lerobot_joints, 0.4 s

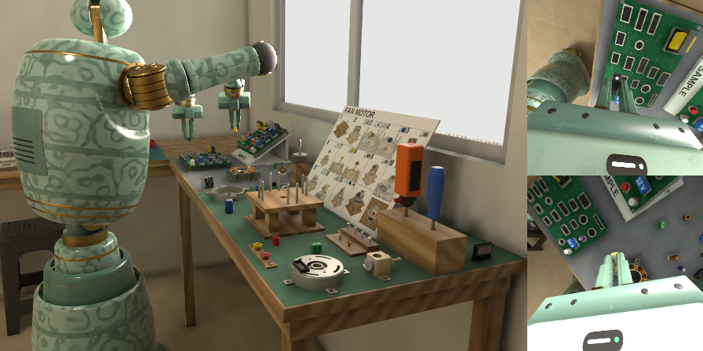R joints 117 29 -104 96 -107 77 6, 574 -77 176, 24 21 -95, 64 -77 -1, 9. L joints 90 31 -75 93 122 -124 -18, 544 153 117, 0 1 -100, 87 -50 0, 14. Torso joints 239. Base. Camera -617 -1199 389, 75 62 -24, 64 -77 -1
{"right_j1.pos": 117.4, "right_j2.pos": 28.9, "right_j3.pos": -103.9, "right_j4.pos": 96.1, "right_j5.pos": -107.3, "right_j6.pos": 76.9, "right_j7.pos": 5.5, "right_grip.pos": 9, "left_j1.pos": 90.0, "left_j2.pos": 31.5, "left_j3.pos": -74.8, "left_j4.pos": 92.7, "left_j5.pos": 122.3, "left_j6.pos": -123.5, "left_j7.pos": -17.8, "left_grip.pos": 12, "t1.pos": 239.0, "forward.pos": 0.0, "left.pos": 0.0, "turn_left.pos": 0.0}

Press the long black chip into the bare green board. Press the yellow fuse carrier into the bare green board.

{"right_j1.pos": 109.9, "right_j2.pos": 18.9, "right_j3.pos": -104.5, "right_j4.pos": 81.0, "right_j5.pos": -108.1, "right_j6.pos": 72.4, "right_j7.pos": 2.7, "right_grip.pos": 0, "left_j1.pos": 86.6, "left_j2.pos": 23.4, "left_j3.pos": -72.2, "left_j4.pos": 76.5, "left_j5.pos": 114.4, "left_j6.pos": -121.0, "left_j7.pos": -29.1, "left_grip.pos": 0, "t1.pos": 238.8, "forward.pos": 0.1, "left.pos": 0.1, "turn_left.pos": 0.0}
